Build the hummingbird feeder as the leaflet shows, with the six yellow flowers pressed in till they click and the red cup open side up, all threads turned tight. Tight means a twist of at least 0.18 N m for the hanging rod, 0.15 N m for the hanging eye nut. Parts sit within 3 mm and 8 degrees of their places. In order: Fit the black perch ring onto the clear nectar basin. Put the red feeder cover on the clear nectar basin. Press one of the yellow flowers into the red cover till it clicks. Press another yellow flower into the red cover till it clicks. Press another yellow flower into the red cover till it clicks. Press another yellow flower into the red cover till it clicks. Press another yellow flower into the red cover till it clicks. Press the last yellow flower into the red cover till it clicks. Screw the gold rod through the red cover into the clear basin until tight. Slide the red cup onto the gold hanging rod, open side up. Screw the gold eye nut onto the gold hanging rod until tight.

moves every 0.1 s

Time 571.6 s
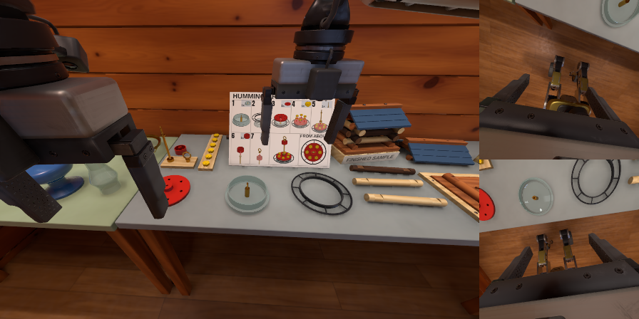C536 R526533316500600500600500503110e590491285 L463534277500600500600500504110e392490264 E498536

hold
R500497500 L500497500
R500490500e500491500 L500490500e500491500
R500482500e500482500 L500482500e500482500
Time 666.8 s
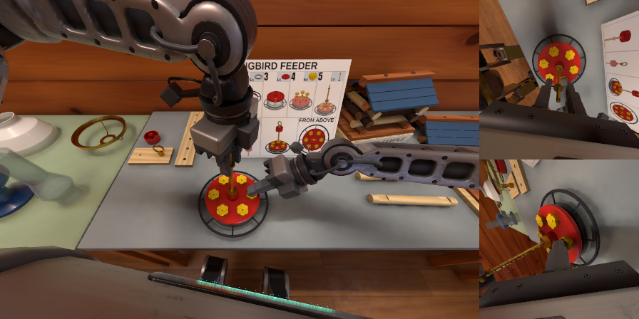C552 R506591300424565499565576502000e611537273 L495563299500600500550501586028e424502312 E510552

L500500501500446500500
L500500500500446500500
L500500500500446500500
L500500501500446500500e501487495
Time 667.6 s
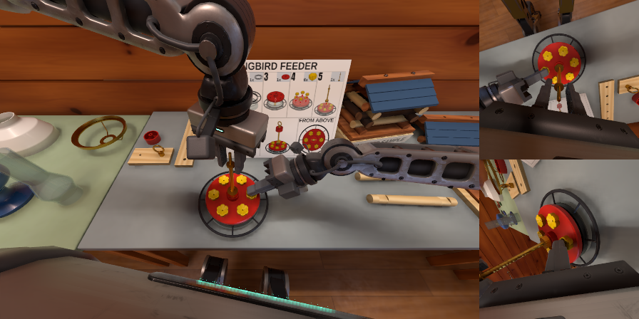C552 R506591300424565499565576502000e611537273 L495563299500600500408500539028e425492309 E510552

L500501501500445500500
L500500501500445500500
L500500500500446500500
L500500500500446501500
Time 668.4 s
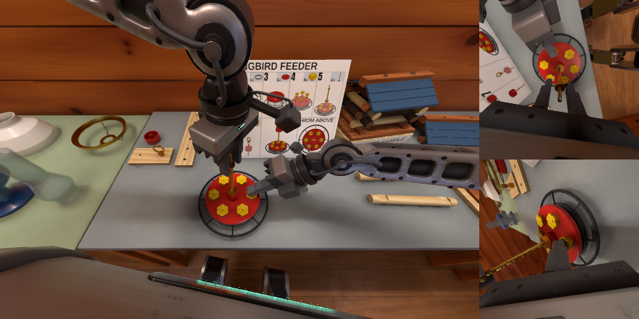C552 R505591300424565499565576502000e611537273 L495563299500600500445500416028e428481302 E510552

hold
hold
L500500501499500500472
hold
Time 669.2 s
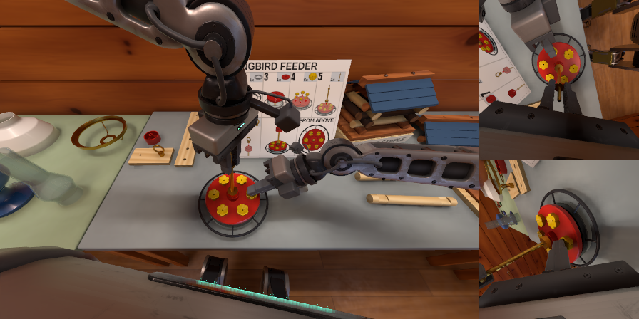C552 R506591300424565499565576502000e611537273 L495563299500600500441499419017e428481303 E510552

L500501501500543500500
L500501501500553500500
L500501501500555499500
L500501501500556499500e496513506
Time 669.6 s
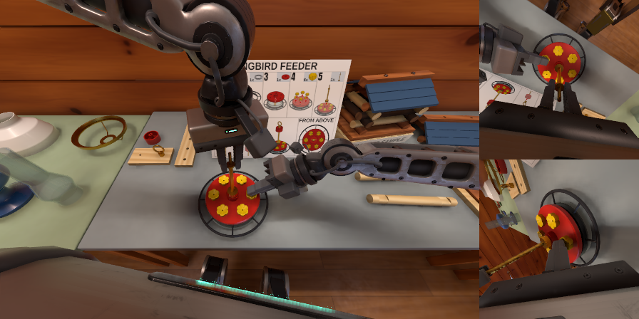C552 R505591300424565499565576502000e611537273 L495563299500600500401500483017e426487306 E510552

L500501501500556500500
L500501501500555500500
L500501501500555500500
L500501501500555500500
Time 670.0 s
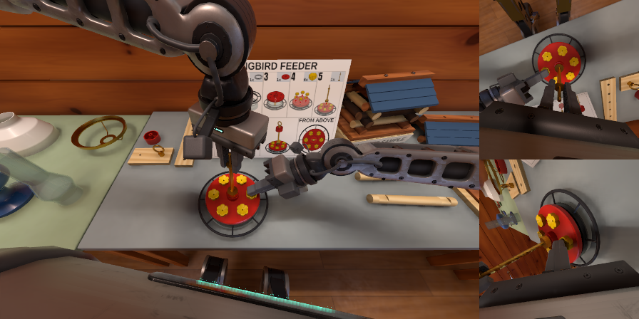C552 R505591300424565499565576502000e611537273 L495563299500600500420500560017e425493309 E510552

L499501501499555500500e498511504
L499501501499555500500
L499501501500555500500
L499501501500556500500
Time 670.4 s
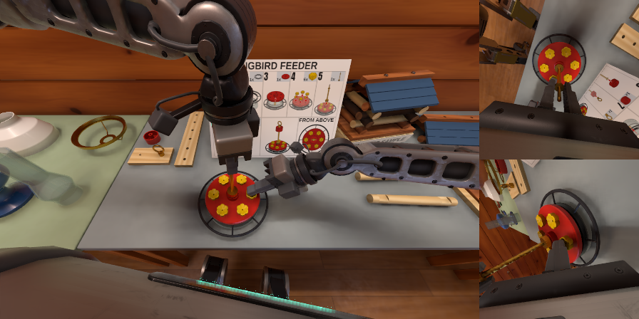C552 R505591300424565499565576502000e611537273 L495563299500600500489500599017e424498311 E510552

L499501502500556500500
L499501502500555500500e499509503
L499501502500555500500
L499501502500555500500
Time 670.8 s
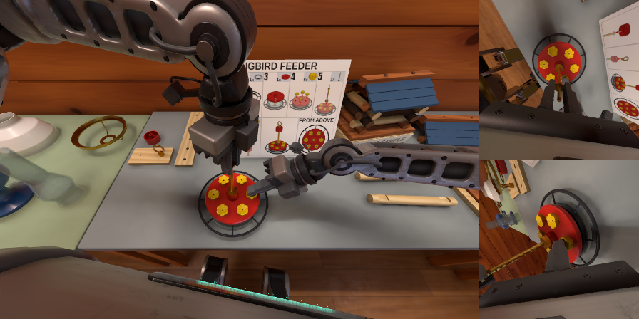C552 R505591300424565499565576502000e611537273 L495563299500600500565500576017e424502313 E510552

L499501502500555500500
L499501502500555500500e500508502
L499501502500555500500
L500501502500556500500
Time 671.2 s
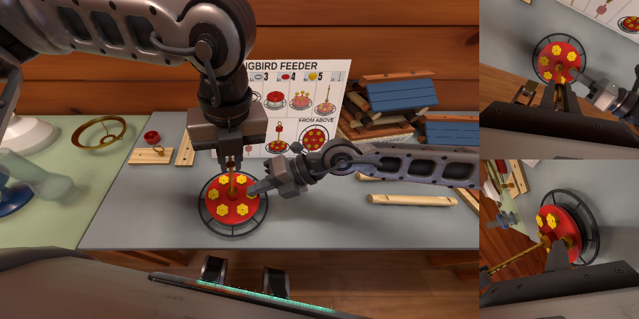C552 R505591300424565499565576502000e611537273 L495563299500600500600500505017e424507314 E510552

L500501503500556500500
L500501503500555500500e500508502
L500501502500555500500
L500501502501555500500
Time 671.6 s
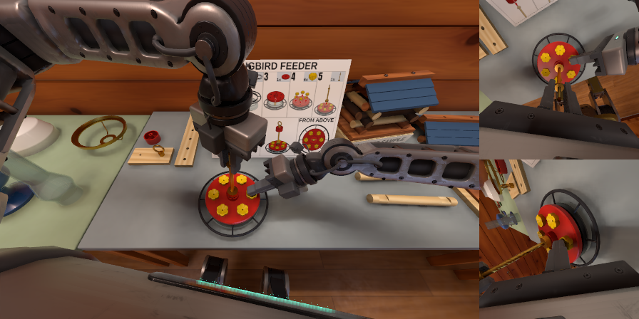C552 R505591300424565499565576502000e611537273 L495563299500600499572500431017e424511315 E510552

L500501502500555500500e501505501
L500501502500555500500
L501501502500552500500
L501501502500533500500
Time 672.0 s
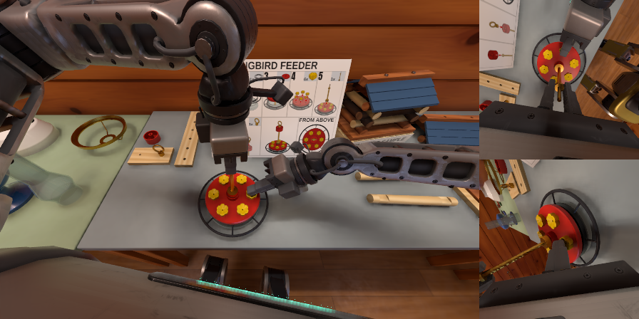C552 R506591300424565499565576502000e611537273 L495563299499600500505500400017e425513315 E510552

L501501502500512499500
hold
L501501502500500500500
hold
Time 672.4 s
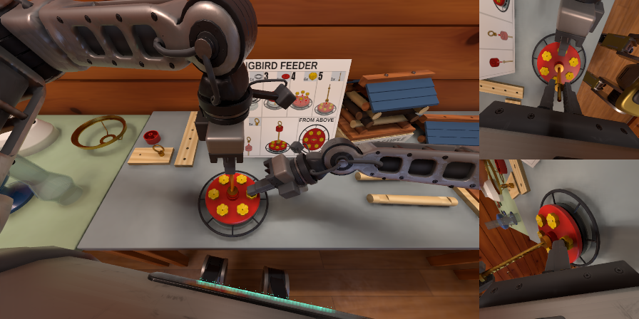C552 R506591300424565499565576502000e611537273 L495563299499600500500500400017e425514315 E510552

L500500501
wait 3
L500500501500500500511
hold
hold
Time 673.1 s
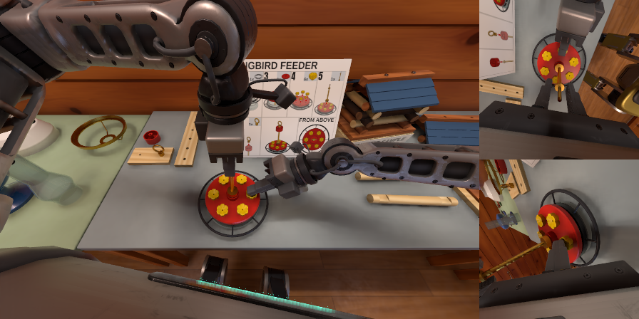C552 R505591300424565499565576502000e611536273 L495563299499600500500500400028e425514315 E510552

hold
L500501501500498500500
L501501501500481500500
L501501501500460500500
L500501501500448500500
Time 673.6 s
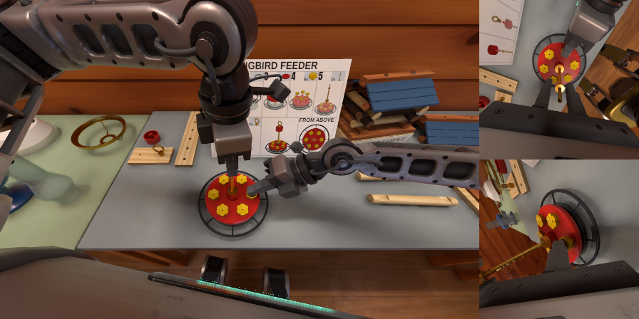C552 R505591300424565499565576502000e611536273 L495563299500600500529500404028e425513315 E510552

L500501500500445500500e498490498
L500501500500445500500
L500500501500445500500
L500500501500445500500
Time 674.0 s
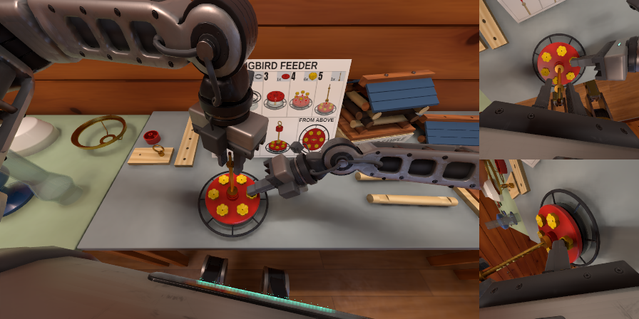C552 R505591300424565499565576502000e611537273 L495563299500600500589500454028e424510314 E510552

L500500501500445500500
L500500500500445500500e500489497
L500500500500444500500
L500501501500444500500
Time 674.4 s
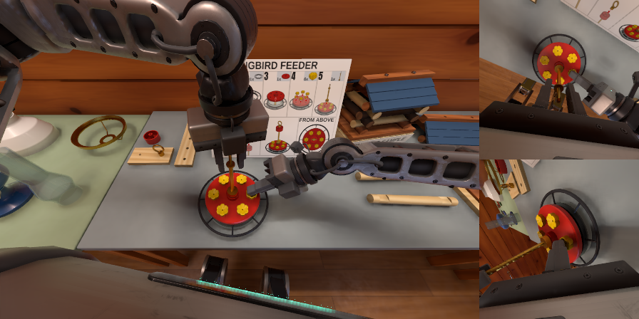C552 R505591300424565499565576502000e611536273 L495563299500600500594500534028e424506313 E510552

L500501501500445500500
L500500501500445500500e499489497
L500500500500445500500
L500500500500445500500
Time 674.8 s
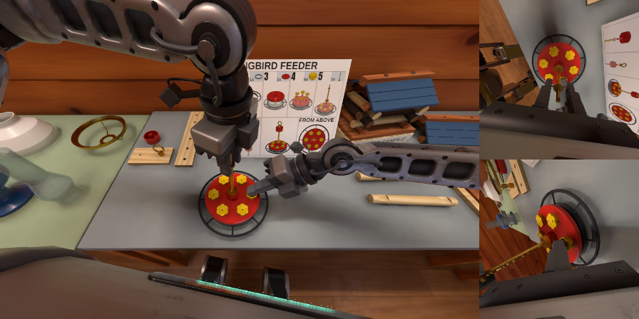C552 R505591300424565499565576502000e611537273 L495563299500600500540500592028e424502312 E510552

L500500501500445500500
L500500501500445500500e501487495
L500501501500445500500
L500501500500445500500
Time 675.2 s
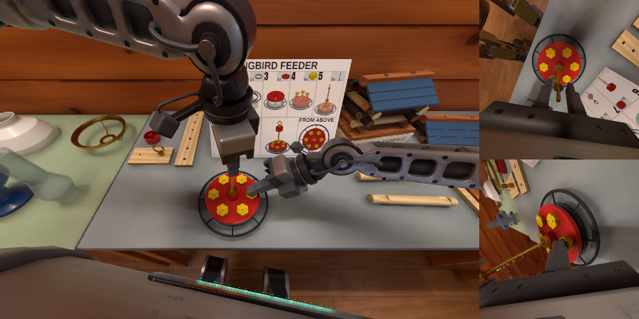C552 R505591300424565499565576502000e611537273 L495563299500600500471500596028e424497311 E510552

L500500500500444500500
L500500501500444500500e502486494
L500500501500445500500
L500500501500445500500
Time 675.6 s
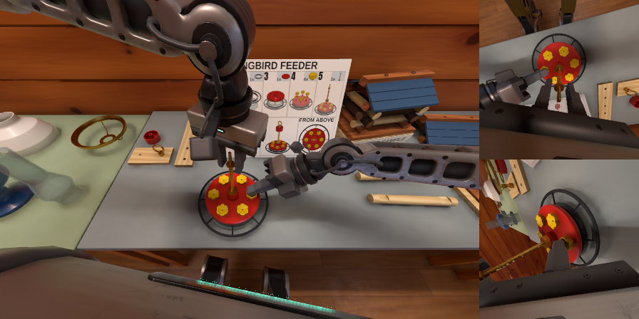C552 R505591300424565499565576502000e611537273 L495563299500600500410500544028e425492308 E510552

L499500500500445500500
L500500501500445500500
L500501501500445501500e505485493
L500501501500445500500
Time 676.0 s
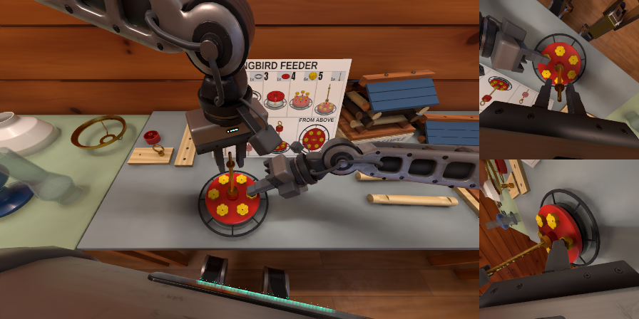C552 R505591300424565499565576502000e611537273 L495563299500600500410500456028e426487306 E510552

L500500501500446500500
L500500500500463500500
L500500501500484500500
hold
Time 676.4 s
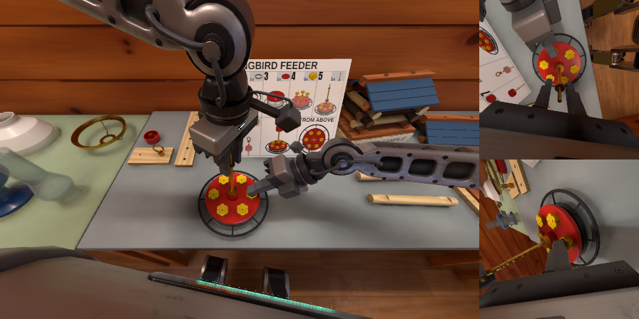C552 R505591300424565499565576502000e611536273 L495563299500600500446500416028e428483304 E510552

hold
L500500500500501500472
hold
hold
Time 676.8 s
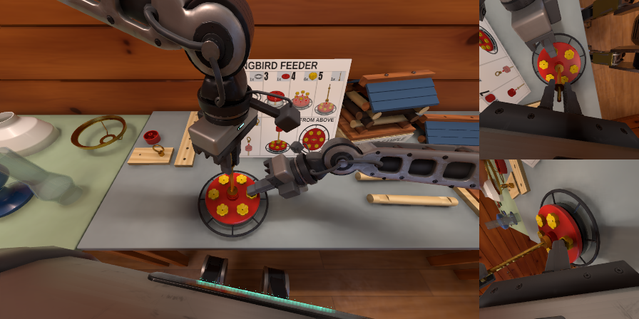C552 R505591300424565499565576502000e611536273 L495563299500600500445500416017e427483303 E510552

hold
L501501501500501500500
L501501501500518500500
L500501501499540500500
L500501501499553500500e496513507
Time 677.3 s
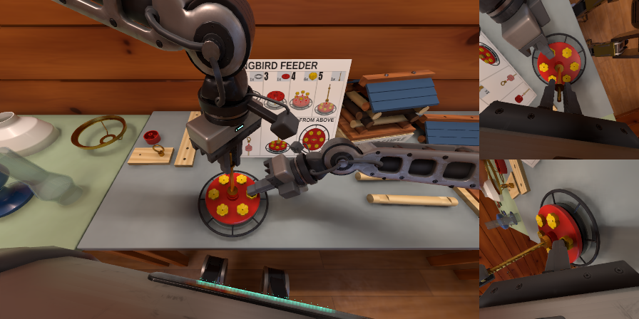C552 R506591300424565499565576502000e611536273 L495563299500600500431500427017e427485305 E510552

L500501501500555500500
L500501501500555500500
L500501501500555500500
L500501501500555500500
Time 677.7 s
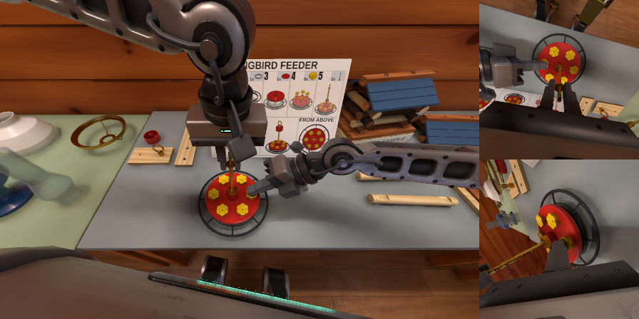C552 R505591300424565499565576502000e611536273 L495563299500600500400500509017e425491308 E510552

L500501501500556500500e498511505
L500501501499556500500
L500501501499555500500
L499501501500555500500
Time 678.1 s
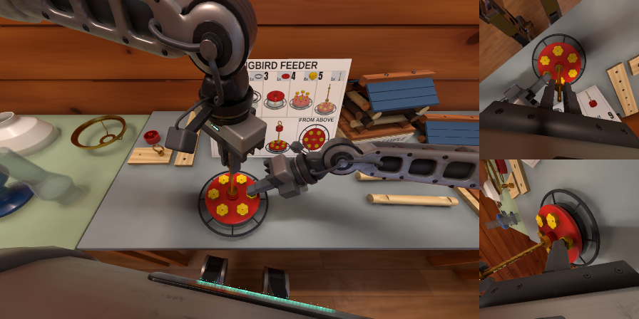C552 R505591300424565499565576502000e611536273 L495563299499600500439500579017e425496310 E510552

L499501501500555500500e498510504
L499501501500555500500
L499501501500555500500
L499501502499556500500
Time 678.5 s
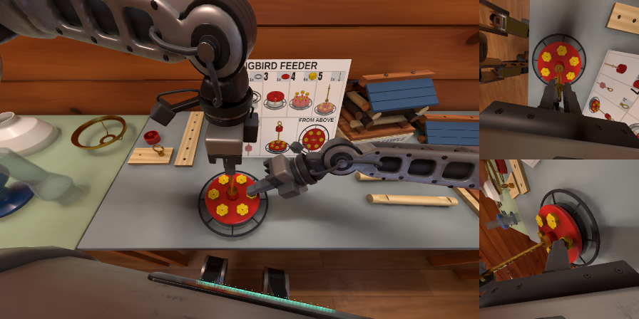C552 R505591300424565499565576502000e611537273 L495563299500600500515500599017e424501312 E510552

L499501502499556500500e500508502
L499501502500555500500
L499501502500555500500
L499501502500555500500
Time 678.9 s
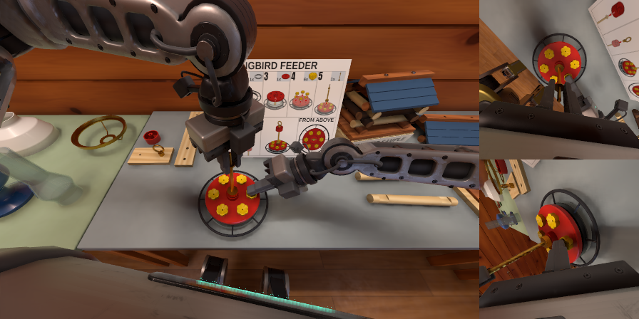C552 R505591300424565499565576502000e611537273 L495563299500600500583500557017e424505313 E510552

L500501502500555500500
L500501502500555500500e500507502
L500501502500555500500
L500501502500556500500
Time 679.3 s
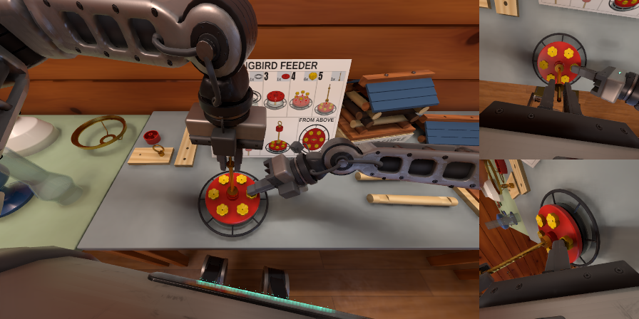C552 R505591300424565499565576502000e611537273 L495563299500600500598500479017e424509314 E510552

L500501502500556500500
L500501502500555500500e501505501
L500501502500555499500
L501501502500555499500
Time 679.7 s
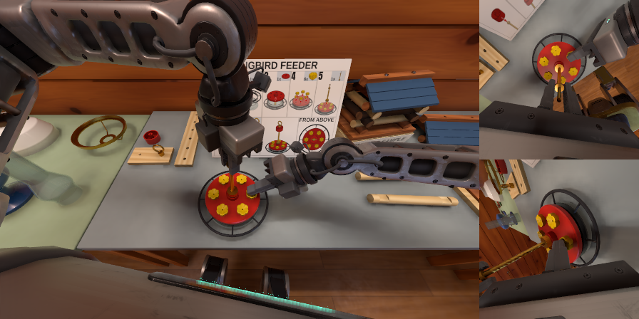C552 R505591300424565499565576502000e611536273 L495563299500600500552500414017e424512315 E510552

L501501502500554500500
L501501502500537500500
L501501502500516500500
hold
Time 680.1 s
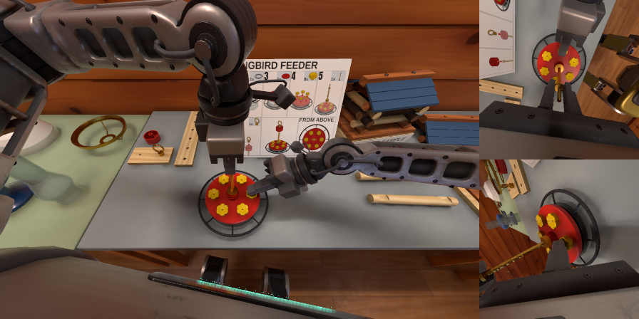C552 R506591300424565499565576502000e611536273 L495563299500600500501500400017e425515316 E510552

hold
L500500501500500500500
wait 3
L500500501500500500511
hold
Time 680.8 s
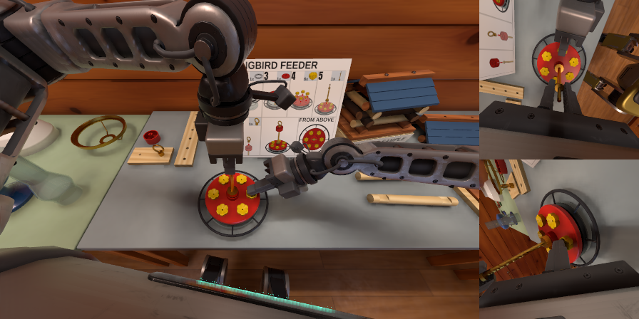C552 R505591300424565499565576502000e611536273 L495563299500600500500500400021e425515315 E510552

hold
hold
hold
L500501501500485500500
L501501501500463500500
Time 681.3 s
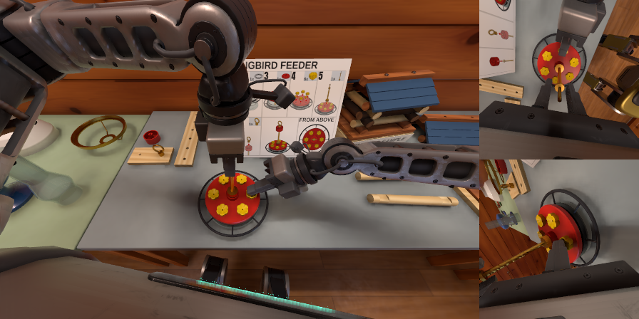C552 R505591300424565499565576502000e611536273 L495563299500600500508500400028e425515315 E510552

L501501501500449500500
L501500500500445500500e498492499
L500500500500445500500
L500500501500445500500
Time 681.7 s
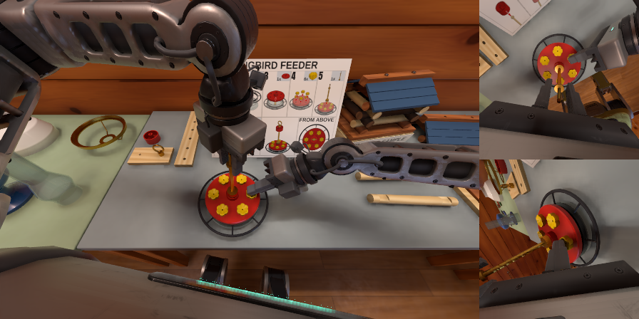C552 R505591300424565499565576502000e611536273 L495563299500600500575500434028e425512315 E510552

L500500501500445500500e498491498
L499501501500445500500
L500500500500445500500
L500500500500444500500e499490498
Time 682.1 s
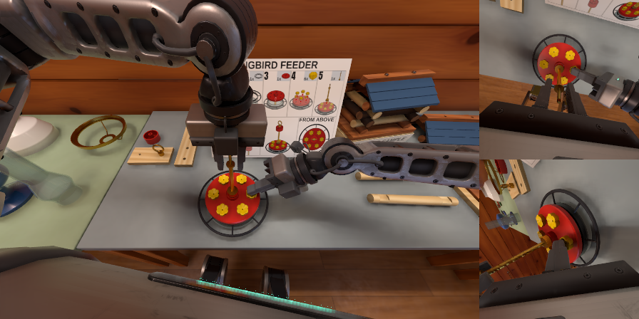C552 R505591300424565499565576502000e611536273 L495563299499600500600501509028e424508314 E510552

L500500501500444500500
L500501501500445500500
L500500501500445500500
L500500500500445500500e500488496
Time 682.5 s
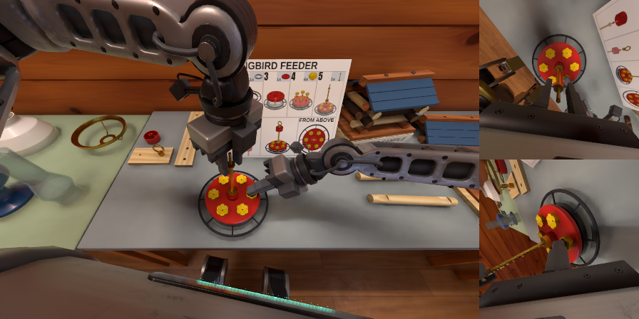C552 R505591300424565499565576502000e611537273 L495563299499600500561501579028e424505313 E510552

L500500500500445500500
L500500500500445500500
L500500501500445500500
L500501501500445500500e500488496
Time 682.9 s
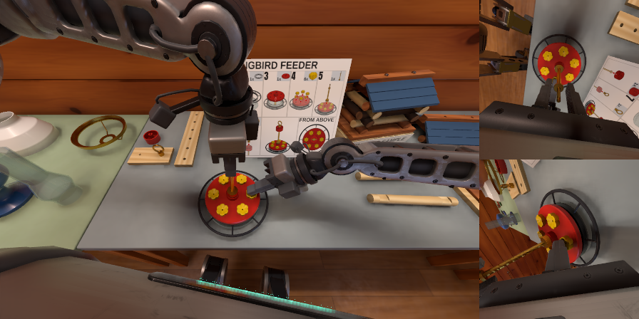C552 R505591300424565499565576502000e611536273 L495563299500600499485500599028e424500312 E510552

L500500501501445500500
L500500500500444500500
L500500500500444500500
L500500501500445500500
